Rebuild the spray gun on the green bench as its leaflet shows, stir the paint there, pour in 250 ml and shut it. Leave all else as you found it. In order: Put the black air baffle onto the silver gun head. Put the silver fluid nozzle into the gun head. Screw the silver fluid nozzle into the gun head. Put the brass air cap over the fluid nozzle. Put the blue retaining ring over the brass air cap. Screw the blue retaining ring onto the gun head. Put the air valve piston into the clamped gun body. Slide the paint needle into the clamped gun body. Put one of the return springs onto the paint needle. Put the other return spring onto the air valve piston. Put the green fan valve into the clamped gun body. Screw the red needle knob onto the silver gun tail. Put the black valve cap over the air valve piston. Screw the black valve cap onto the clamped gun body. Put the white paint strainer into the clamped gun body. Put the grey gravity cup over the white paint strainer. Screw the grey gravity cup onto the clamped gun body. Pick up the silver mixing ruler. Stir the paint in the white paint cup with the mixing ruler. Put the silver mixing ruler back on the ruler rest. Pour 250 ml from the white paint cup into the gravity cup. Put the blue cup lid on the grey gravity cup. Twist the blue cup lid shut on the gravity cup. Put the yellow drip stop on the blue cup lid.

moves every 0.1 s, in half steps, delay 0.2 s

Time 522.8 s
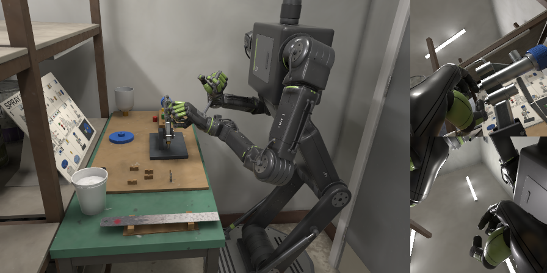C523 R497557523442430459566490425005t518533606i518562608m507544574r490540566l479539559e575603596 L467593508404530501530595508005t517468607i518438608m506457574r490460566l479461560e548601438

hold
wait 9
Li499501501
hold
hold
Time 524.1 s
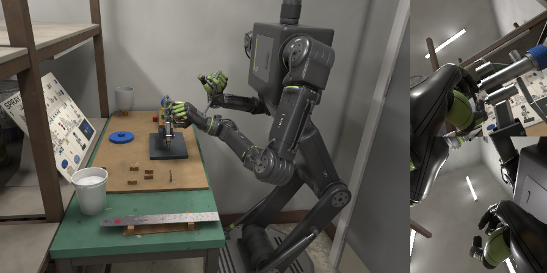C523 R497557523442430459565490425005t518533606i518562608m507544574r490540566l479539559e575603596 L467593508404530501530595508005t517468607i518438608m506457574r490460566l479461560e548601438

hold
hold
Li500500499
hold
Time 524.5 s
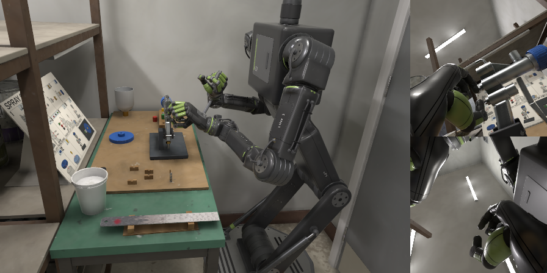C523 R497557523442430459566490425005t518533606i518562608m507544574r490540566l479539559e575603596 L467593508404530501530595508005t517468607i518439609m506457574r490460566l479461560e548601438

hold
hold
hold
hold
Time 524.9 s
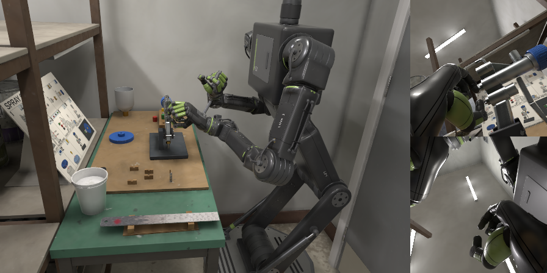C523 R497557523442430459565490425005t518533606i518562608m507544574r490540566l479539559e575603596 L467593508404530501530595508005t517468607i518439608m506457574r490460566l479461560e548601438

hold
Li500499500
hold
hold
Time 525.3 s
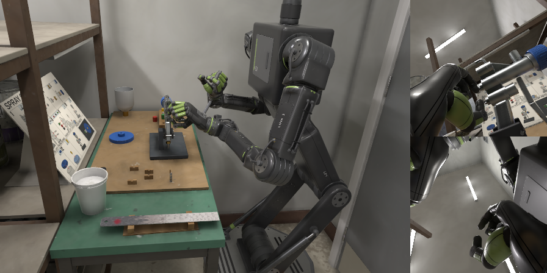C523 R497557523442430459565490425005t518533606i518562608m507544574r490540566l479539559e575603596 L467593508404530501530595508005t517468607i518439608m506457574r490460566l479461560e548601438

hold
hold
hold
hold
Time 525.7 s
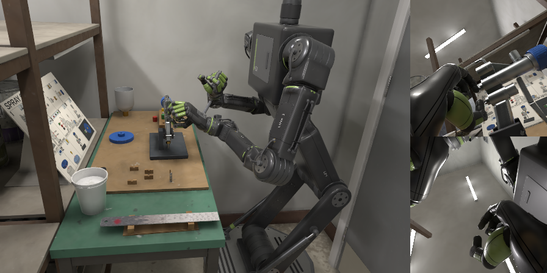C523 R497557523442430459565490425005t518533606i518562608m507544574r490540566l479539559e575603596 L467593508404530501530595508005t517468607i518438608m506457574r490460566l479461560e548601439

Li499501500
hold
Li500501500
hold
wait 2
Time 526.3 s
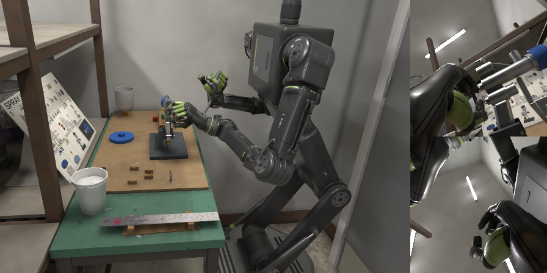C523 R497557523442430459565490425005t518533606i518562608m507544574r490540566l479539559e575603596 L467593508404530501530595508005t517468607i518438608m506457574r490460566l479461560e548601439

hold
hold
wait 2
Li500500499
hold
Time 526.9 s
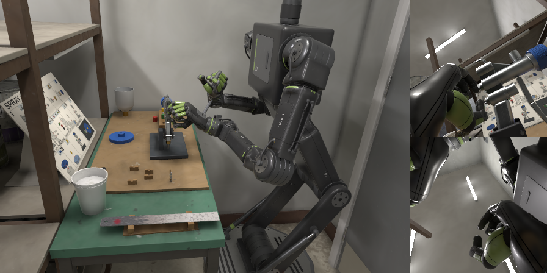C523 R497557523442430459565490425005t518533606i518562608m507544574r490540566l479539559e575603596 L467593508404530501530595508005t517468607i518439608m506457574r490460566l479461560e548601439

hold
L501498498
L505496489
L512494477i500500501
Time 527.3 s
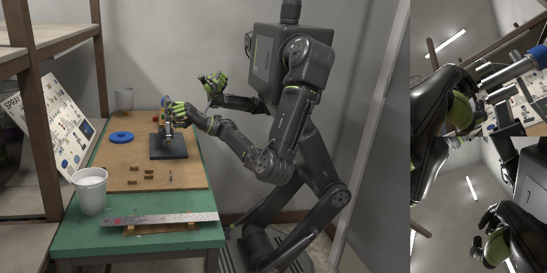C523 R497557523442430459565490425005t518533606i518562608m507544574r490540566l479539559e575603596 L467593508404530501530595508005t517468607i518438607m506457574r490460566l479461560e548601439

L517490466
L519488462
L512492475
hold
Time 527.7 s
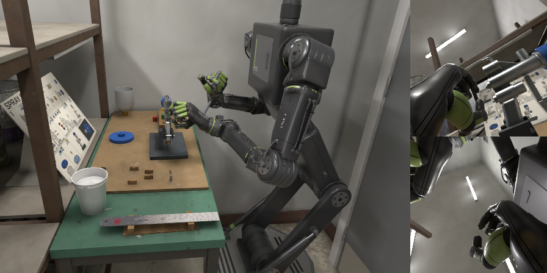C523 R497557523442430459566490425005t518533606i518562608m507544574r490540566l479539559e575603596 L469592505405530501530595507005t517468607i518438608m506457574r490460566l479461560e550599434

hold
hold
hold
hold
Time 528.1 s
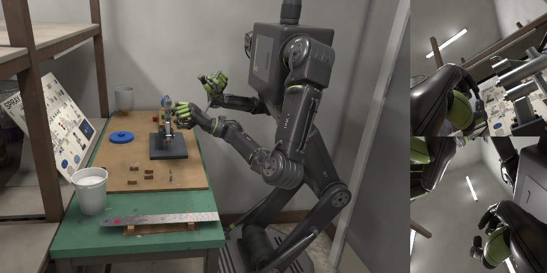C523 R497557522442430458566490425005t518533606i518562608m507544574r490540566l479539559e575603596 L471591501405530501530595508005t517468607i518438608m506457574r490460566l479461560e552598431

Lt501503504i499496506m499500504
Lt501515514i499483515m499497520
Lt501527517i501468516m498477542
Lt500537511i503466509m498445544
Lt498528503i505478501m501447527
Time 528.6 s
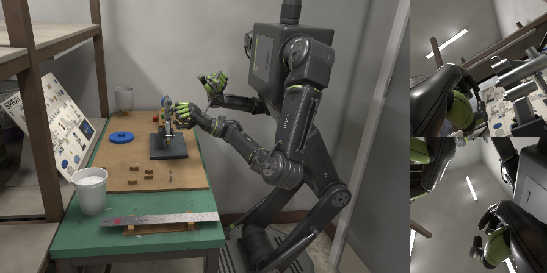C523 R497557523442430459566490425005t518533606i518562608m507544574r490540566l479539559e575603596 L471591501405530501530595508013t518473613i517431616m506457581r490460566l479461560e552598431

Lt497516499i506489498m502461507
Lt498507499i504496499m502483500
Lt499503499
hold
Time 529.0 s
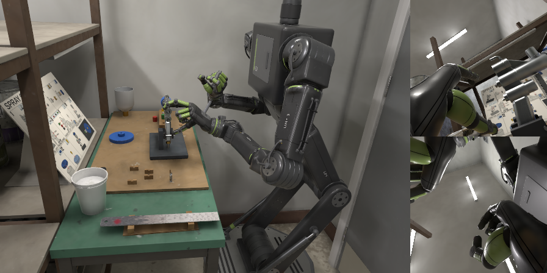C523 R497557523442430459565490425005t518533606i518562608m507544574r490540566l479539559e575603596 L471591501405530501530595508091t517508624i521398626m505405625r490460566l479461560e552598431

hold
hold
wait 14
L491502496501500489500t500486502i500508501m500508500
L479506488502500479500t500483502i500512501m500512500
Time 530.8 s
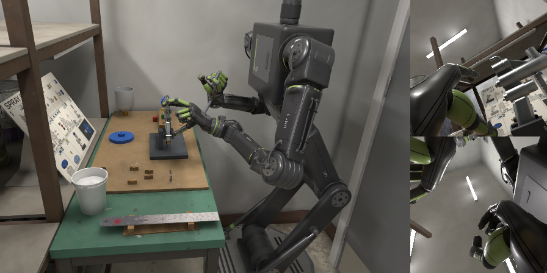C523 R497557523442430459565490425005t518533606i518562608m507544574r490540566l479539559e575603596 L471591501405530501530595508096t515512623i524394624m506394625r490460566l479461560e552598431

L462514472502498470500t500485501i500513500m500512500e486486484
L451522460502496461500t500489500i500511500m500512500e479480479
L444530446502496450500t499489500i500512500m500512500e477474469
L450534435503496444500t499486500i500512500m500512500e476466459
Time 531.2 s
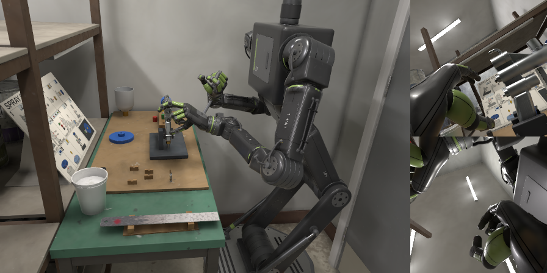C523 R497557523442430459566490425005t518533606i518562608m507544574r490540566l479539559e575603596 L468592499408539501539592508080t516499625i524405626m506403625r490460566l479461560e551597430

L467532426504498442500t500488500i500512500m500512500e478456449
L490530421503498439500t500491500i500512500m500512500e483450445
L518524422503496439500t500491500i500512500m500512500e493446441
L543516427503496439500t500495500i500504500e500444442
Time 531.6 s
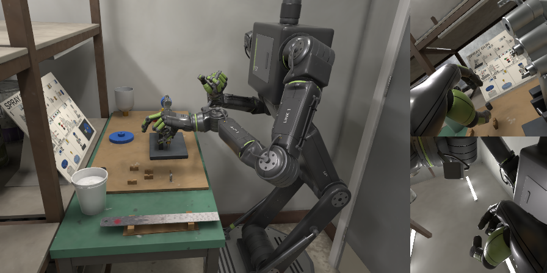C523 R497557523442430459565490425005t518533606i518562608m507544574r490540566l479539559e575602596 L457601485432574499573567512046t515482625i524422625m506420625r490460566l479461560e546590421

L563506435504496442500t501496499i500502499m500502499r500500499l500500499e508442444
L574500445502498445500t500496500i500504500m500505500r500500501l501500500
L562496461502498454500t500497499i500503500m500502500r500500499l501500500
L540500477503498463500t500494498i500504499m500503499r500500497l500500498
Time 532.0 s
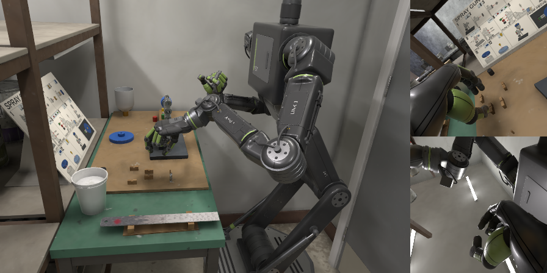C523 R497557522442430458566490425005t518533606i518562608m507544574r490540566l479539559e575602596 L466606469470595500594530515028t515474625i524431625m506431625r490460566l479461559e546578409

L512510490502498474500t500498500i500501500m500501500r500500499l499500500
L493516496499498484500t500496500i500502500m500503500r500500499l500500499
L491512500499500493500t500502500i500499500m500500501r500500502l500500501
Lt500502500i500500501m500500501l501500501
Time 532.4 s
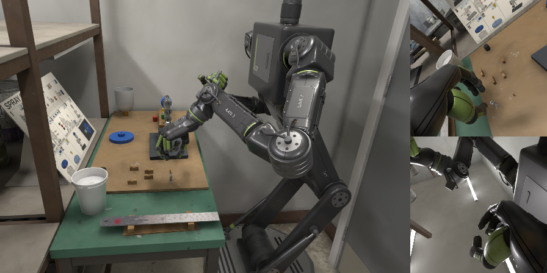C523 R497557522442430458566490425005t518533606i518562608m507544574r490540566l479539559e575602596 L476607462496600501599503517019t515469623i524435625m506434625r490460564l479461558e546572404

L500500500500500500500i500499500
hold
Lt500501501
L500510500m500500499
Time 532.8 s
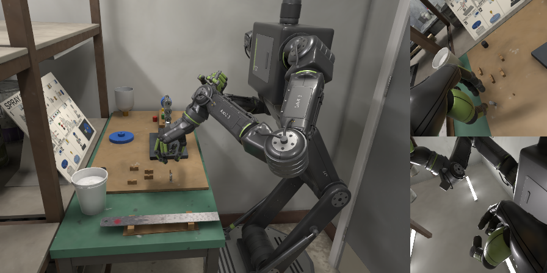C523 R497557522442430458565490425005t518533606i518562608m507544574r490540566l479539559e575602596 L475609462500600501599500517021t515470624i524435626m506435626r490460566l479461559e545573405

L500524500501498498500
L501536498499498497500
L500540500
L500536500
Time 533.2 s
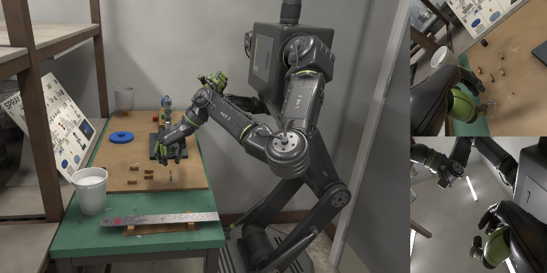C523 R497557522442430458565490425005t518533606i518562608m507544574r490540566l479539559e575602596 L475611462500600501598499517022t515471625i524435625m506435625r490460566l479461559e546573405

L502530501
L502524501
L501518503
L499510502
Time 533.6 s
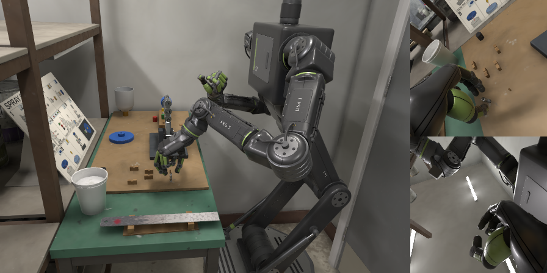C523 R497557522442430458565490425005t518533606i518562608m507544574r490540566l479539559e575602596 L475619461501600500598499517022t515471625i524435625m506435625r490460566l479461559e547576406

L499502502
hold
hold
hold
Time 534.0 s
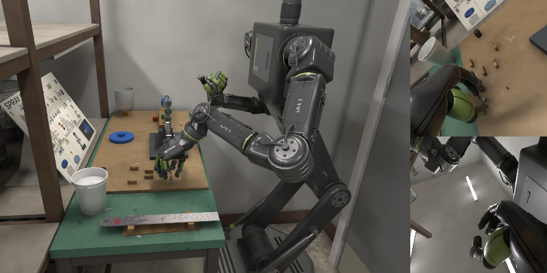C523 R497557522442430458565490425005t518533606i518562608m507544574r490540566l479539559e575602596 L475622461501600501598499517022t515471625i524435625m506435625r490460566l479461559e548577407

hold
L501496503
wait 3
Lt500494499i500504500m500504500
hold
Lt500495500m500504500
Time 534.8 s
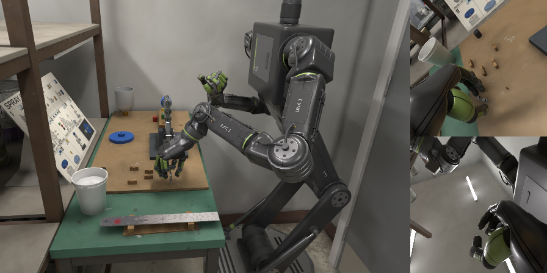C523 R497557522442430458565490425005t518533606i518562608m507544574r490540566l479539559e575602596 L475622462501600501598499517021t515471625i524435625m506435625r490460566l479461559e548577407

Lt500497500i500504500m500505500
Lt500497500
Lt500496500i500504500m500505500
Li500504500m500505500
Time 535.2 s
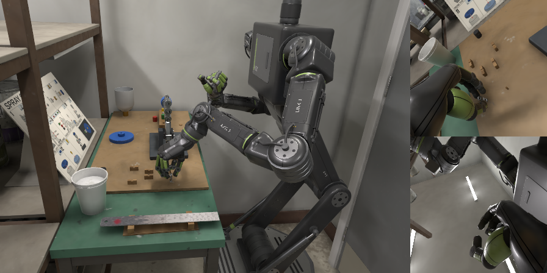C523 R497557522442430458565490425005t518533606i518562608m507544574r490540566l479539559e575602596 L475622462501600501598499517010t515465624i524440625m506441625r490460566l479461559e548577407

Lt500496500i500504500m500505500
Lt500501500i500504500m500499500
Li500505500
Lt500499500i500501500m500501500
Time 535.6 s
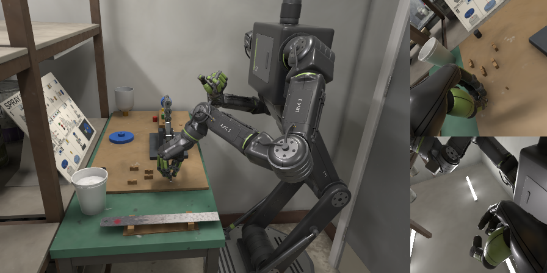C523 R497557522442430458565490425005t518533606i518562608m507544574r490540566l479539559e575602596 L475622462501600501598499517002t515462625i524445625m506446626r490460566l479461559e548577407

Lt500493498i499501499m500505499r500500499l500500499
Lt500494499m500504499r500500497l500500498
Ll500500497
Lm500503499r500500497
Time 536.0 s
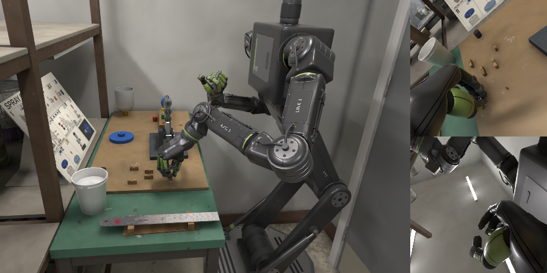C523 R497557522442430458565490425005t518533606i518562608m507544574r490540566l479539559e575602596 L475622462501600501598499517000t515462624i524447625m506446626r490460565l479461559e548577407

Lr500499498l500499498
Lr500499498
hold
hold
Lm500504498r500499499l500500499
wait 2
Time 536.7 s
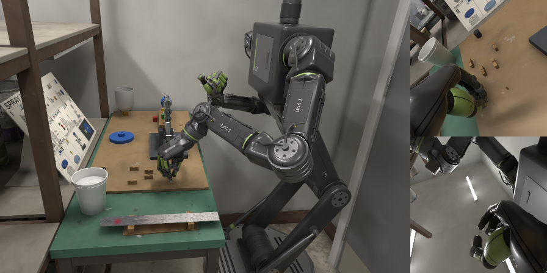C523 R497557522442430458565490425005t518533606i518562608m507544574r490540566l479539559e575602596 L475622462501600501598499517000t515461625i523446625m506446626r490459561l478460555e548577407

Lt499495498
hold
Lr500500499
hold
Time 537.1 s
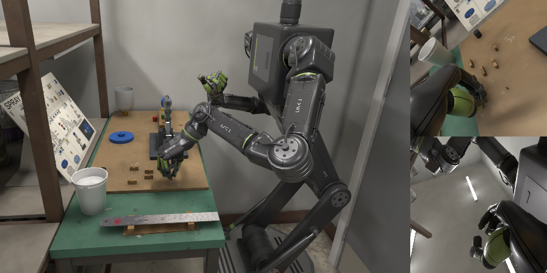C523 R497557522442430458565490425005t518533606i518562608m507544574r490540566l479539559e575602596 L475622462501600501598499517000t515461625i523446625m507446626r490458560l478460555e548577407

Ll501500499
hold
hold
hold
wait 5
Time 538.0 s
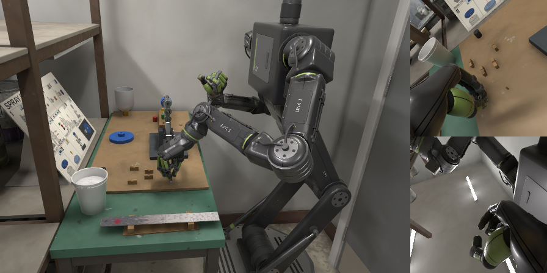C523 R497557522442430458565490425005t518533606i518562608m507544574r490540566l479539559e575602596 L475622462501600501598499517000t515461624i523446625m507446626r490458559l479460554e548577407

hold
hold
hold
hold
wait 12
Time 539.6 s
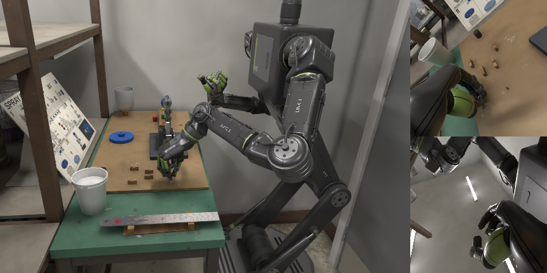C523 R497557522442430458565490425005t518533606i518562608m507544574r490540566l479539559e575602596 L475622462501600501598499517000t515461624i523446625m507446626r490458559l479460554e548577407

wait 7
L500496500
L500488500m499505497r499500499l500499500
L499478502t499494498l500499499
L501468503
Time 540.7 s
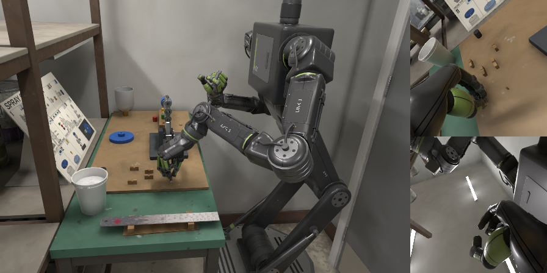C523 R497557522442430458565490425005t518533606i518562608m507544574r490540566l479539559e575602596 L475622462501600501598499517000t515461624i523446625m507446626r490458559l479460554e548577407

L500460504503500499500m500504498e488484492
L496454512513498500500
L493450523526494502500
L488458539540492504500
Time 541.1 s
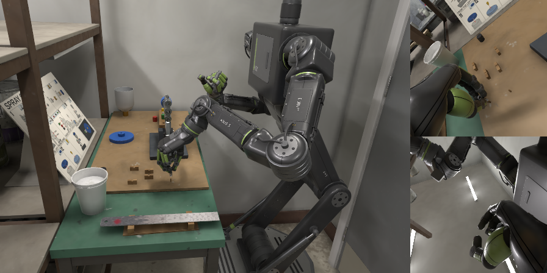C523 R497557522442430458566490425005t518533606i518562608m507544574r490540566l479539559e575602596 L475616462501600501598499518000t515461624i523446625m506447625r490458559l478459553e546575406

L482468549551490505500
L484480550557490506500
L488488543558490504500
L493496537558488504500e541516498
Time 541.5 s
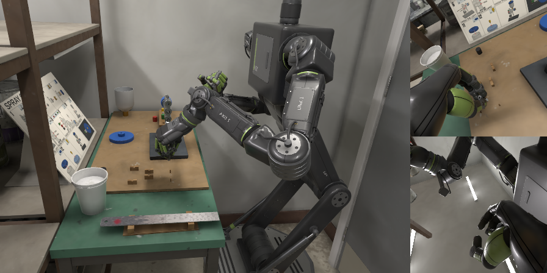C523 R497557522442430458566490425005t518533606i518562608m507544574r490540566l479539559e575602596 L473608469499597523598496521000t515461624i523446625m506447625r490458559l478459553e547575406

L494498535557488506500e545518500
L497498532557488506500e547522505
L500496531557490506500e547524510
L502492532557490506500e544526515
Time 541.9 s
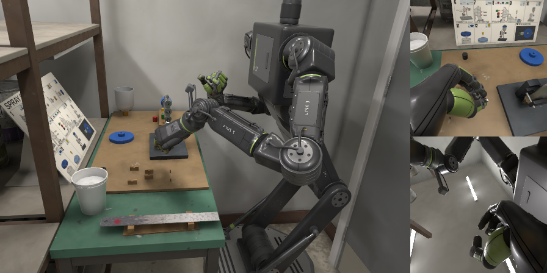C523 R497557522442430458566490425005t518533606i518562608m507544574r490540566l479539559e575602596 L470605481491575566596488526000t515461624i523446625m506447625r490458559l478459553e555579406

L503488535557488506500e539528520
L505482536555488505500e534530526
L504476538553490506500
L503476535545492504500
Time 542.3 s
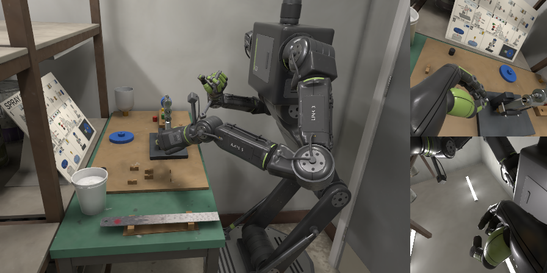C523 R497557522442430458566490425005t518533606i518562608m507544574r490540566l479539559e575602596 L470602488483541590594480527000t515461624i523446625m506447625r490458559l478459553e564584409

L503480530534494503500
L500486527521496502500t498495499i500502500m500503499
L499492524515496501500
L499496515
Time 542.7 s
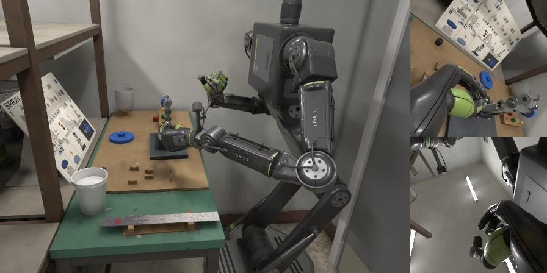C523 R497557522442430458566490425005t518533606i518562608m507544574r490540566l479539559e575602596 L470596496476508597593474525000t515461624i523446625m506447625r490458559l478459553e568590415

hold
hold
hold
L500500504500502500500
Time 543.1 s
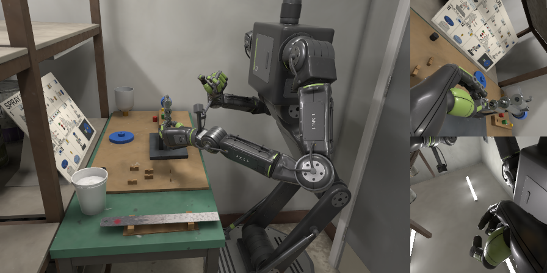C523 R497557522442430458566490425005t518533606i518562608m507544574r490540566l479539559e575602596 L470594499475502597593473525000t515461625i524447625m506446625r490458559l478459553e569593419

L500500509
L499500511500502500500
L499500511500502500500
L499500511
L499500511
